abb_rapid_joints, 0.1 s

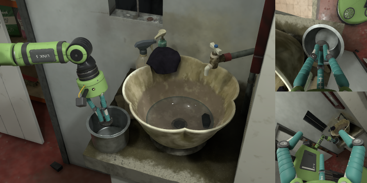R joints 48 35 1 112 -60 82 -4, 410 -118 617, 3 100 -7, 94 -5 -32, 102. L joints -43 25 41 122 -124 80 -72, 239 420 114, 31 -15 -94, -79 -58 -17, 13. Torso joints 926. Camera 643 -263 912, -29 69 -67, 93 35 -4
T_ROB_R: MoveAbsJ [48.0,34.7,1.2,111.9,-60.0,81.9,-3.6], vmax, fine, tool0;
T_ROB_R: g_MoveTo 101.9;
T_ROB_L: MoveAbsJ [-42.9,25.0,40.8,122.4,-123.8,80.3,-71.6], vmax, fine, tool0;
T_ROB_L: g_MoveTo 13.0;
Set_torso [925.9];

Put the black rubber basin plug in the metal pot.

T_ROB_R: MoveAbsJ [47.8,34.7,1.3,111.9,-59.9,81.9,-3.6], vmax, fine, tool0;
T_ROB_R: g_MoveTo 102.0;
T_ROB_L: MoveAbsJ [-39.5,23.9,35.0,113.8,-127.6,74.1,-75.9], vmax, fine, tool0;
T_ROB_L: g_MoveTo 0.0;
